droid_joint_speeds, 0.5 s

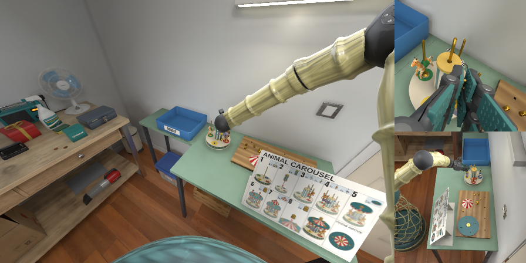R joints 130 5 37 109 50 45 125, 838 46 219, 79 3 -61, 4 -100 1, 5. Torso joints 670. Camera 133 23 711, 76 21 -62, 27 -96 0

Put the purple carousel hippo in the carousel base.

[-0.17, -0.13, 0.02, -0.17, -0.03, 0.02, 0.05, 1.00, 0.002]
